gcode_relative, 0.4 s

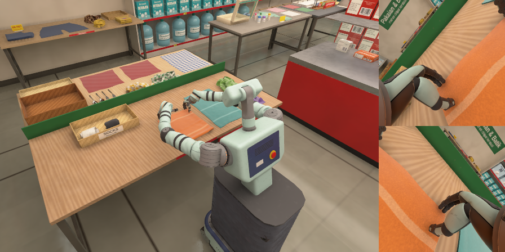R 776 -86 770, 0 0 -100, 100 0 0, 40, tips 13 13 104, 18 66 105, 3 66 105. L 773 138 769, 0 0 -100, -100 0 0, 40, tips 13 -13 104, 18 -65 105, 4 -66 105. Base. Camera -413 749 1814, 62 -45 -64, -58 -81 0

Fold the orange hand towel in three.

T1 G91 G1 X-0.3 Y-0.4 Z-5.4
T2 G91 G1 X0.3 Y-0.1 Z-9.9 A0.0 B0.0 C0.0 S40.4
